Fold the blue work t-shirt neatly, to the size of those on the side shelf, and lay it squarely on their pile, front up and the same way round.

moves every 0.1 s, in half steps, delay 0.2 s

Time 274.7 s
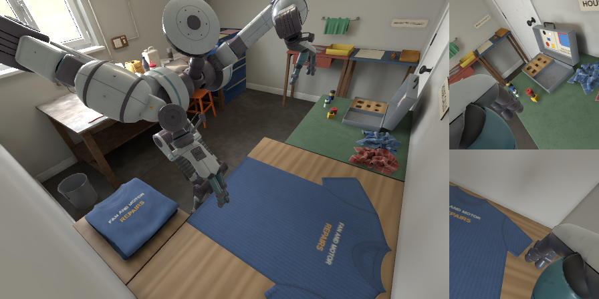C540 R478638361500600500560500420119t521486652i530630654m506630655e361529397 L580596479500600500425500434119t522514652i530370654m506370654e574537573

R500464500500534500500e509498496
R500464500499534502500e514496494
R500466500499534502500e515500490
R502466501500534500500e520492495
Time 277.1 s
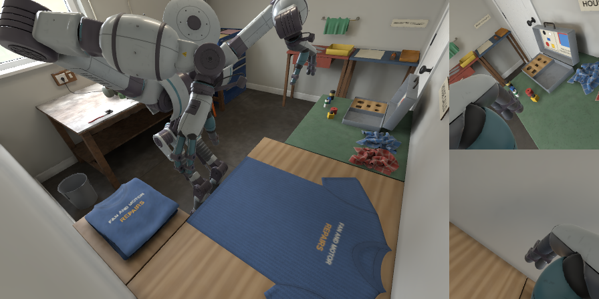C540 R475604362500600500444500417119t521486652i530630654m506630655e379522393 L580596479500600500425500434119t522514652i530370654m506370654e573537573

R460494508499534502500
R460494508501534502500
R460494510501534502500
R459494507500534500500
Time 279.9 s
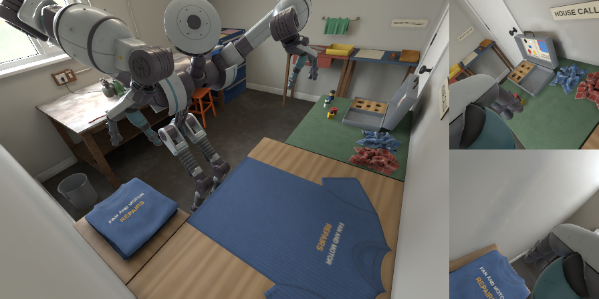C540 R420599380500600500402500519119t521486652i530630654m506630655e355514430 L575596466500600500416500446119t522514652i530370654m506370654e584537559

B498515466
B499507485
hold
hold
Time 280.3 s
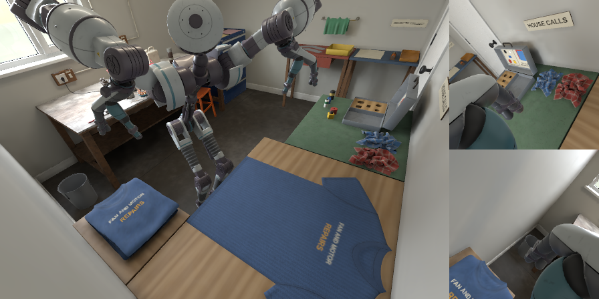C540 R404599392500600500406500533119t521486652i530630654m506630655e347515451 L570596454500600500409500460119t522514652i530370654m506370654e592537545

hold
hold
hold
R509500498500494500500 L502502499500502500500
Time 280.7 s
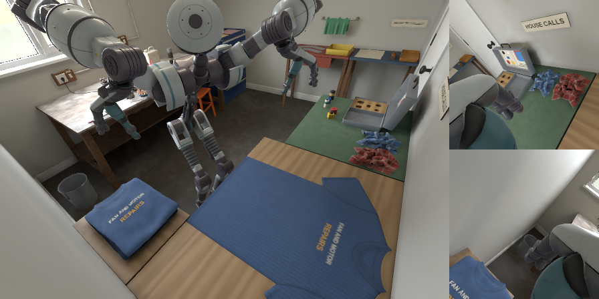C540 R403599392500600500406500534119t521486652i530630654m506630655e347514452 L570596453500600500408500460119t522514652i530370654m506370654e592537544

R516502494500488500500t500501500 L504506495500506500500
R526506489500482500500m500499500 L507510490500510500500t500499500i500501500m500501500
R535506485500478500500i500499500 L512514487500512500500m500502500
R547508482500470500500m500499500 L515516483499516498500t500496501i500503501m500503500
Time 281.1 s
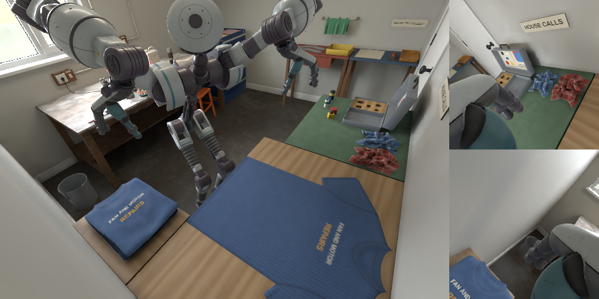C540 R404599391500600500405500530119t521487652i530630654m506630655e347514451 L570597453500600500408500462119t522514652i530370654m506370654e593538544

R553508480500464500500i500499500m500499500 L516518482499518498500t500499501i500501501
R558508479500462500500m500499500 L516520482498520499500
R558508479500462500500t500501501i500499501m500498500 L516520482498520499500t500499500i500502500m500501500
R558510479499462498500 L516520482498520499500m500501500
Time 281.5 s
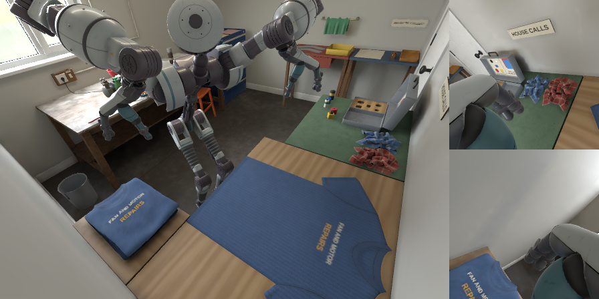C540 R413600388499600500400499510119t521487652i530628654m506629654e352514445 L573600449501600500404501472118t522511653i530372654m506372654e594540544

R555510480499462498500t500502501e515510469 L516520482498520499500t500498501i500498499m500502500
R555510480499460498500m500499500 L516520482498520499500t500498501m500501500
R555510480501460498500i500499500m500499500 L516518480499520498500t500493502i500498499m500502500e508512508
R555510480501462498500m500499500 L516520480499520498500t500499500i500496498m500502500e508512508
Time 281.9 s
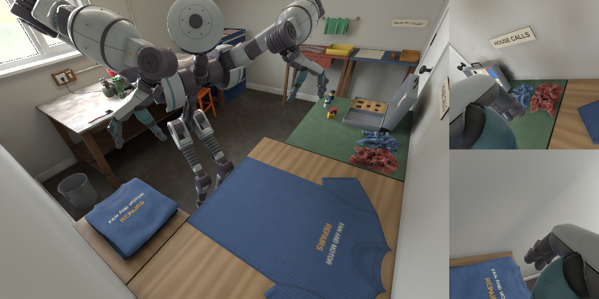C540 R425602383499600500402499483119t521488653i530627654m506628654e357515438 L576604445501600499401501486113t522510653i530379656m506374654e597544545

R555512482498462499500t500501500i500499500m500498500 L516520482498520499500t500498500e510514509
R557512483499462498500m500499500e508522463 L516522482496520499500t500490502i500501500m500505501
R556512485499462498500t500501500i500499500m500499500e498538449 L518520480496520499500t499500499i500494498m500502500
R554514484499462498500m500499500e500534456 L516522480498520499500i500495498
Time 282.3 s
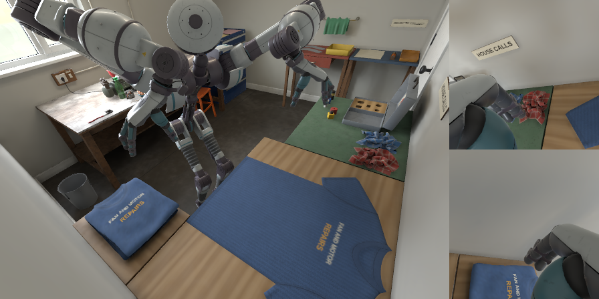C540 R436605379499600500410499456116t522490653i530626654m506626654e361516433 L579608441502600499400502501107t522506654i529381657m506376654e599547546

R554514484499462498500t500501500i500499500m500498500e508518471 L515518477498520499500t500504498i501493497m500501499
R555514489501462498500i500499500 L516522480498520499500i501495498m500501500e517536505
R555514490501460498500t500501500i500499500 L518520480498520499500t500499500i501495498m500502500e524548505
R554514492499460498500t500501500i500499500 L518522480498520499500i500495498e522544504
